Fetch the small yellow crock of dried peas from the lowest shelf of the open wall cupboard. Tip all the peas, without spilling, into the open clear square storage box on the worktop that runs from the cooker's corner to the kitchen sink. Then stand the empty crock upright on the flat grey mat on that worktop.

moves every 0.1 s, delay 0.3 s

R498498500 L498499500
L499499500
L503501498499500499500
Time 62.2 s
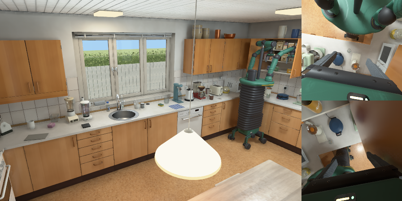C518 R999607999500600500544500410110e999577999 L999607999500600500456500590110e987576999

R498499501 L509505495499499498500
L516509492498498496500
L524512488496497495500
L530516483495496493500
L536519479494495492500
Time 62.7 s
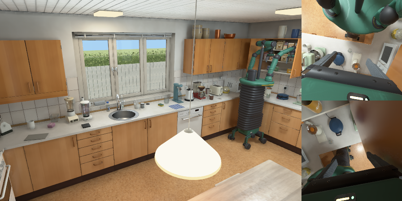C518 R999607999500600500544500410110e999577999 L999608999501600499455501589110e988576999

L541522474491494491500
L545524470489493490500
L548526466487492490500e516503503
L550526463485490489500e517504504
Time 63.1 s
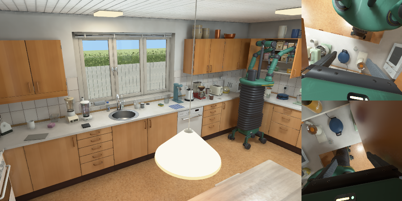C518 R999607999500600500544500410110e999577999 L999616999510599493450511586110e992576999

L551525462483487489500e517505504
L550524461480485489500e518505504
L550522461477483490500e518506506
L548519463476481490500e519507507
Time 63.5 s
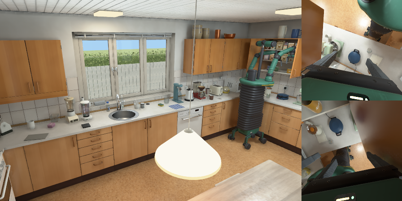C518 R999607999500600500544500410110e999577999 L999627999524594478443532576110e999578999

L546515467474480491500e519508509
L544511473472478492500e519509511
L541508480471476493500e519510512
L538504488470475494500e519510513
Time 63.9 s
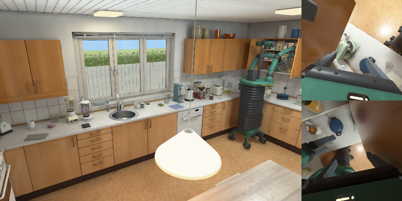C518 R999607999500600500544500410110e999577999 L999638999544581460434559546110e999581999

L534502497470474495500e519511515
L530500506470473496500e519513517
L525499515470472496500e518514518
L520499523471472497500e517515518
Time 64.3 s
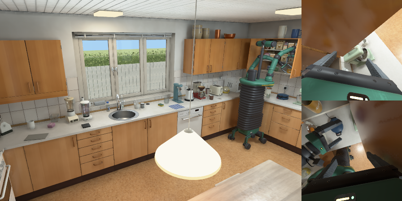C518 R999607999500600500544500410110e999577999 L999643999566556450433574495110e999585999

L514499529472473497500e515515518
L508500535474474497500e514515517
L503501538476475496500e513515517
L498502540478476497500e512515515
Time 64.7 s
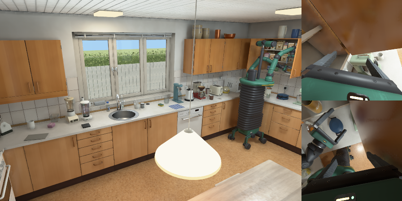C518 R999607999500600500544500410110e999577999 L999643999586533462449562440110e999591999

L494502540480477497500e510514514
L491502540483478497500e509513513
L488502538485480497500e508512512
L487501534487482497500e507511511
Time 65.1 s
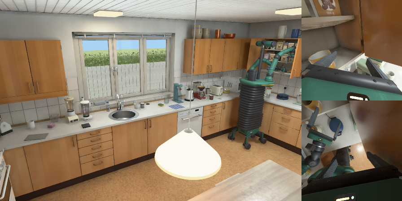C518 R999607999500600500544500410110e999577999 L999645999597520487480535408110e999596999

L486501530489484497500e506510509
L487501525491487497500e505509507
L489500520493490497500e503507506
L491499515495492498500e503505504
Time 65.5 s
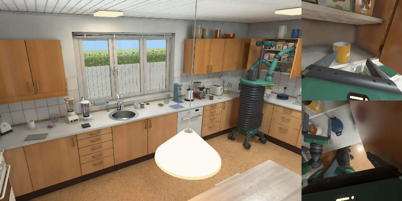C518 R999607999500600500544500410110e999577999 L999646999598515512510513401110e999601999

L493499510497495499500e502503502
L495499505499497500500e501502501
hold
hold
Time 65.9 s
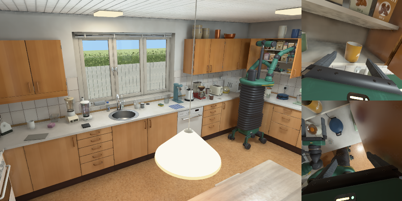C518 R999607999500600500544500410110e999577999 L999647999596514525525501403110e999604999

hold
hold
hold
L497497501
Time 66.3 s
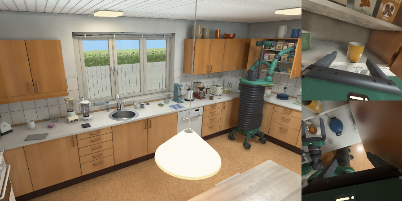C518 R999607999500600500544500410110e999577999 L999647999595514527528500404110e999604999

hold
L497497501
hold
hold
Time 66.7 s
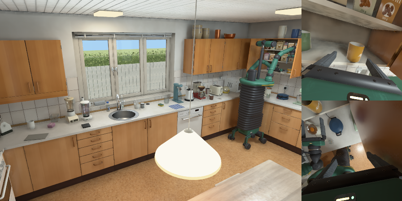C518 R999607999500600500544500410110e999577999 L999647999595514527528500404110e999604999

L506499499
L514500498
L522501497500501499500
L526501498
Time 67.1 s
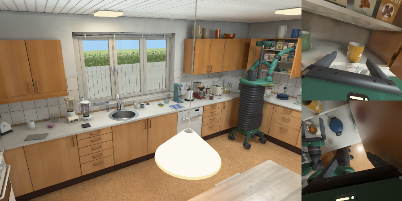C518 R999607999500600500544500410110e999577999 L999646999595514527528500404110e999604999

L528501502
L529500506
L529500509
L528500510
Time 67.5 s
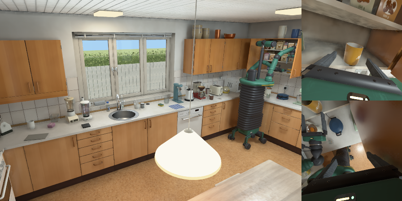C518 R999607999500600500544500410110e999577999 L999647999595514527527500404110e999608999

L523500509
L517499506500500500460
L509499503500500500460
L502498502500500499464
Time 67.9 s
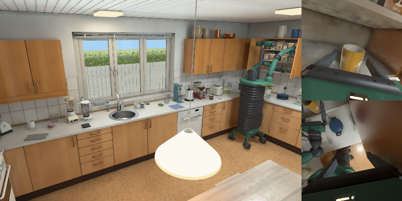C518 R999607999500600500544500410110e999577999 L999648999595514527528500404110e999614999

hold
L498498501
L499498501
hold
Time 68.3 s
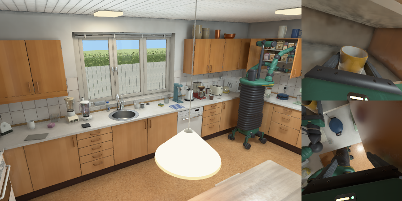C518 R999607999500600500544500410110e999577999 L999648999595514528528500404080e999617999

L498496501
L496493500
L494491499
L490490499
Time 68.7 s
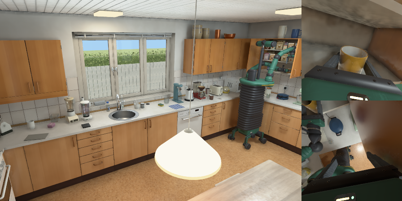C518 R999607999500600500544500410110e999577999 L999648999595513528528500404078e999617999

L484491497
L478491496500500500500
L471493494
L465494492
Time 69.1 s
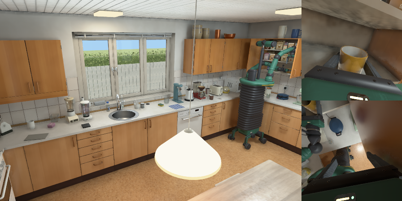C518 R999607999500600500544500410110e999577999 L999646999595513527528500404078e999615999

L462495491
L464495491
L471496493
L480497495
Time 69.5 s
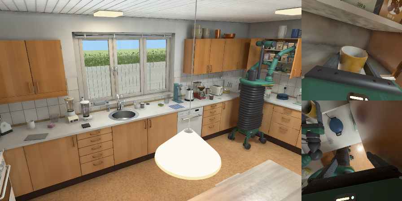C518 R999607999500600500544500410110e999577999 L999644999595513527527500404078e999609999

L489498498
hold
hold
hold
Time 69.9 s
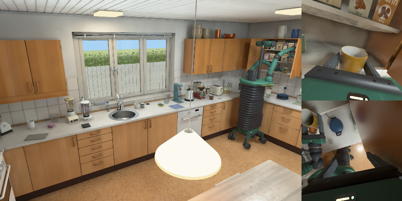C518 R999607999500600500544500410110e999577999 L999643999595514527527500404078e999604999

hold
hold
hold
hold
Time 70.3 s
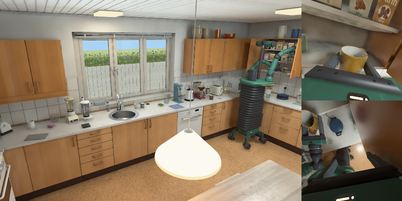C518 R999607999500600500544500410110e999577999 L999643999595514527528500404078e999604999

B498500501
B494500502
B490501504
B487501506
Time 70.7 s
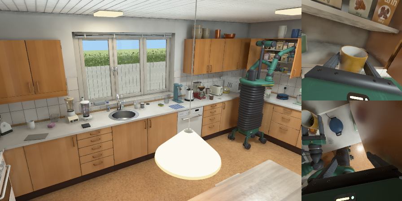C518 R999607999500600500544500410110e999577999 L999643999595514527528500404078e999604999

B483501507
B479502509
B475502511
B471502512
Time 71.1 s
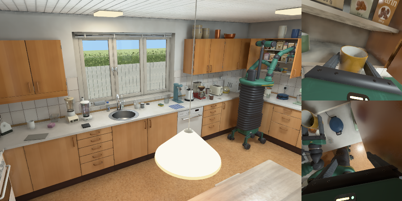C518 R999608999500600500545500411110e999577999 L999644999595514528529500404078e999604999

B467502513
B464502515
B461502517
B458503518
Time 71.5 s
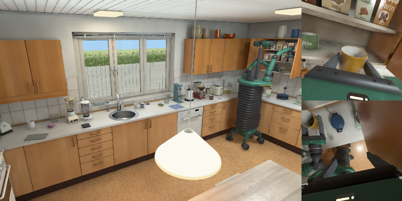C518 R999607999500600500548500412110e999577999 L999643999594514531532500405078e999604999

B454503519
B451503520
B448503521
B446504523
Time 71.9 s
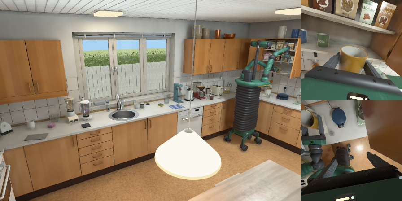C518 R999607999500600500553500415110e999577999 L999643999592514536537500407078e997604999

B443504524
B440503525
B438503526
B437504527
